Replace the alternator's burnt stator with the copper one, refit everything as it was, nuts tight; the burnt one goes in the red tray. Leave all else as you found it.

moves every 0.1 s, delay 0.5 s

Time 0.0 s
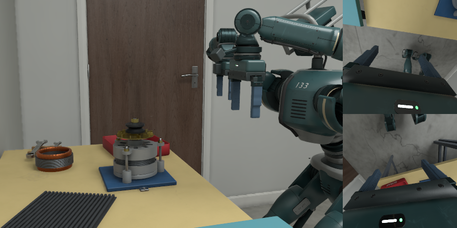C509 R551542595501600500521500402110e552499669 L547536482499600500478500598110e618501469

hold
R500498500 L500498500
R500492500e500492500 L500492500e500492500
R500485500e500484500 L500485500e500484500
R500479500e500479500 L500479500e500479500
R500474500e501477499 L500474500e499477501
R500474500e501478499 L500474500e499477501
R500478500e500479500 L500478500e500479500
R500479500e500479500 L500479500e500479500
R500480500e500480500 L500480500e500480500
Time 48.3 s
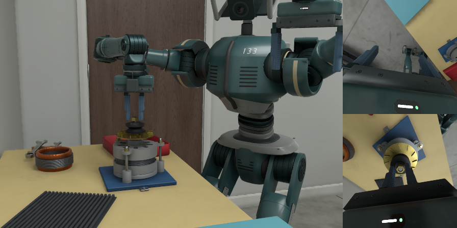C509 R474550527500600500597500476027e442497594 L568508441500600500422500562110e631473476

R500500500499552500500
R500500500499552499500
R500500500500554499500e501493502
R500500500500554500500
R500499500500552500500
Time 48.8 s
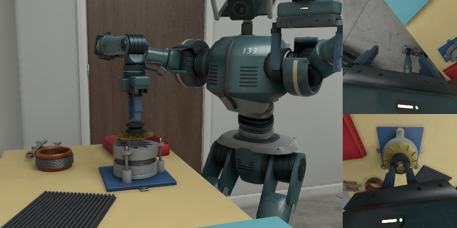C509 R474550527500600500533500406027e443495595 L568508441500600500422500562110e631472476

R500500500500553500500
R500500500500554500500
R500500500499553500500e502493500
R500500500499540500500
R500500500500520500500
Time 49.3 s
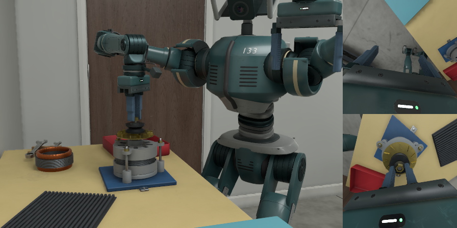C509 R474550527500600500441500419027e443492595 L568508441500600500422500562110e631472476

hold
hold
hold
R500500500500500500473
hold
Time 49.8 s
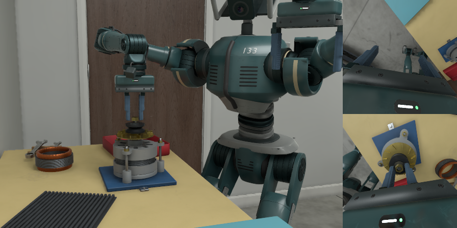C509 R474550527500600500401500483027e444490595 L568508441500600500422500562110e631472476

hold
hold
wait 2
R499500500500489500500
R499500500500469500500
R499500500500454500500
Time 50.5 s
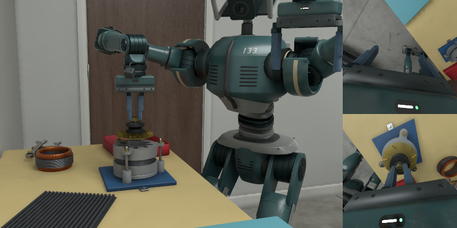C509 R474550527500600500401500484018e444490595 L568508441500600500422500562110e631472476

R499500500500450500500e499503501
R499500500500450500500
R499500500500449501500
R499500500500449501500
R499500500500449501500e499504500
R499500500500449501500
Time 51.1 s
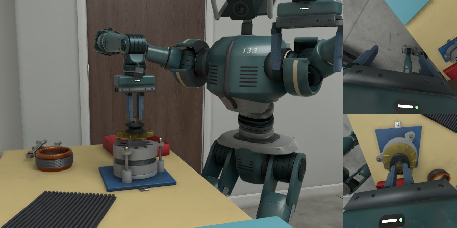C509 R474550527500600500421500439018e443492595 L568508441500600500422500562110e631472476

R499500501500449501500
R499500501500449501500e500501500
R499500501500449501500
R499500501500449501500
R499500501500449501500
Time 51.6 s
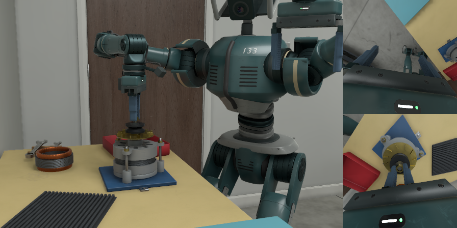C509 R474550526500600500502500400018e443495595 L568508440500600500422500562110e631472476

R499499501500450501500
R499497501500450501500e500500500
R499496501500461501500
R499497501500480501500
R499499501
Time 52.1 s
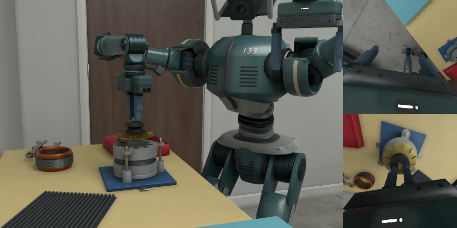C509 R474550526501600500582500443018e442497594 L568508440500600500422500562110e631472476

hold
hold
R499489502500508500500
R497480504500517500500
R494480509500530500500
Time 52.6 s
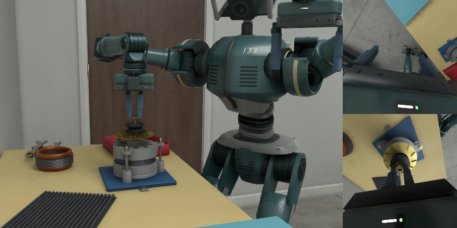C509 R474549526500600500600500504018e442497594 L568508441500600500422500562110e631472476

R489487514500540500500
R483500521500544499500e497498527
R477511527500544499500
R475518530500544500500
R475519531500544500500
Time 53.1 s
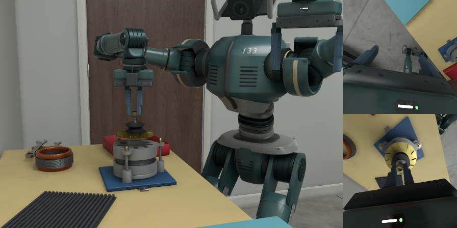C509 R473544528500600500599500487018e442495597 L568508441500600500422500562110e631472476

R475519532500544500500
R474520531500544499500
R475520530500544500500e505509535
R476521529500545500500
R479523526500545500500
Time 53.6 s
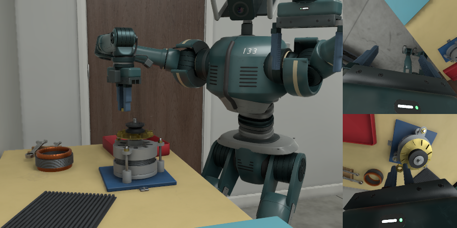C509 R463547541500600500558500419018e441498615 L568508441500600500422500562110e631473476

R481527522500545500500
R485530517500544500500
R489534513500545500500
R493537508500545500500
R496540504500544500500
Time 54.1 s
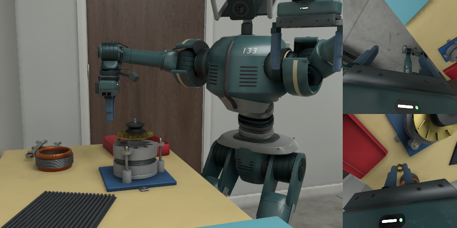C509 R449558557500600500479500402018e443504634 L568508441500600500422500562110e631472476

R498540502499542500500e497506496
R499538500499539500500e498505494
R500529499499526500500e498505494
R501521500500512500500e498504495
R500516500500504500500
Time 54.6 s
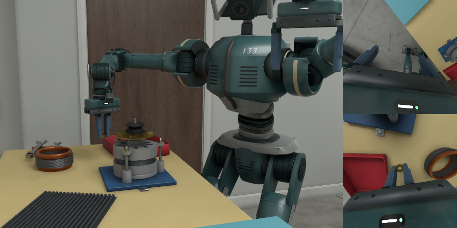C509 R443576565500600500414500450018e445510638 L568508441500600500422500562110e631472476

R500513500
R500508500
R500504500500500500500
hold
hold
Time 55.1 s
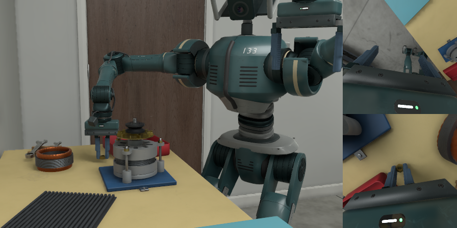C509 R443593565500600500400500496018e444512635 L568508441500600500422500562110e631473476

R499501500
hold
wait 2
R500500500
hold
hold
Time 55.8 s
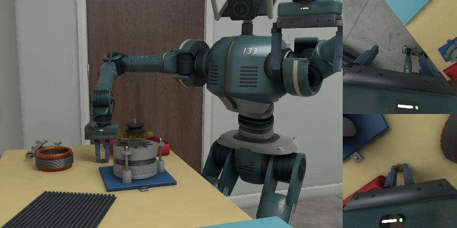C509 R443595565500600500400500496018e444512635 L568508441500600500422500562110e631473476

hold
hold
R500500500500500500512
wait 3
R500495500
R500486501
R501472501500501500500
R501458500500502500500
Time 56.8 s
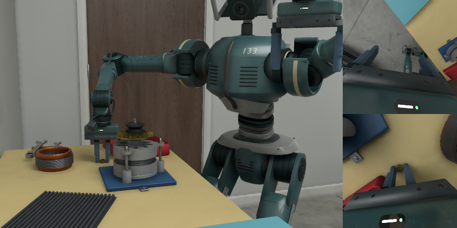C509 R443595565500600500400500496030e444512635 L568508441500600500422500562110e631473476

R502449497500502500500
R506447493500502500500
R512450487500503500500
R518456479
R524461471501502500500e491482468
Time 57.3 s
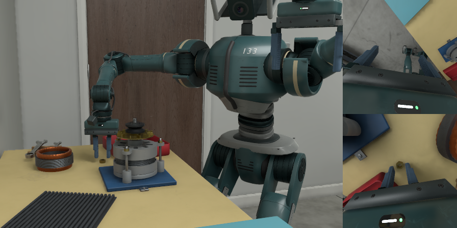C509 R443586565500600500400500497030e445510638 L568508441500600500422500562110e631473476

R528468465501503500500e491480460
R530472463500503500500e494480456
R531474463500502499500
R531474463500502499500
R531475463500502500500
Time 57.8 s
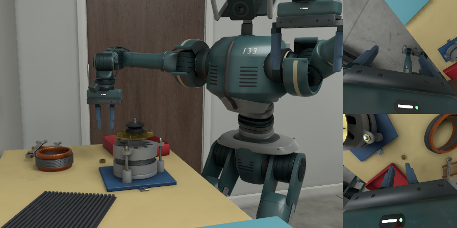C509 R449560558500600499400500501030e443504631 L568508441500600500422500562110e631472476

R528481467500502500500
R522492473499502500500
R515503481499502500500
R508514489
R503515496500501499500
